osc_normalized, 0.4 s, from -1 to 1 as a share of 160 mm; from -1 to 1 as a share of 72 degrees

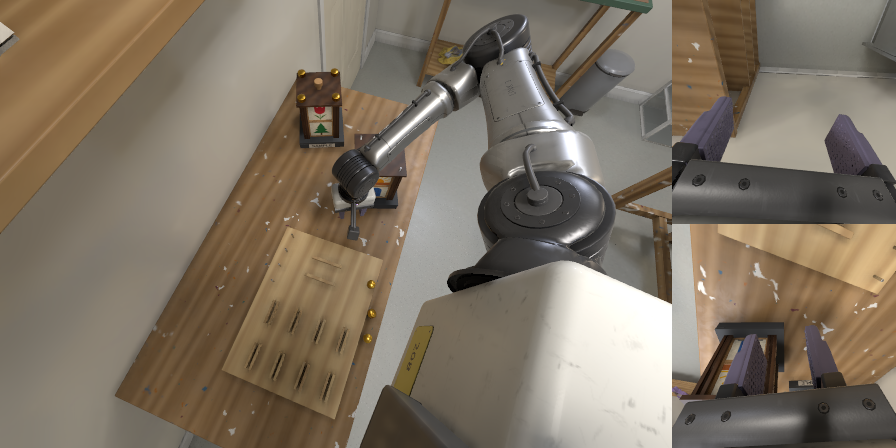R 287 -328 217, 0 -1 -100, 80 60 0, 42. L 279 518 287, 0 0 -100, 0 100 0, 94. Base. Head -62 68. Camera 186 -50 854, 17 -33 -93, -89 -46 0

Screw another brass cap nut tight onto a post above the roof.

[-0.251, 0.294, -0.272, 0.005, 0.003, 0.230, 0.11, 0.000, 0.000, 0.000, 0.000, 0.000, 0.000, -1.00, 0.000, 0.000, 0.000, 0.000, 0.000]
